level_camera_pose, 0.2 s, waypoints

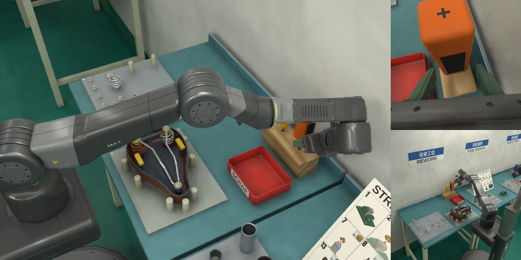R 310 877 810, -22 72 66, 95 0 31, 66. Base. Camera 1002, -1 72 70, 100 1 0
R577719452478572566595500531066 B500500500

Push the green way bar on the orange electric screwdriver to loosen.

R576724456477572566595500532066
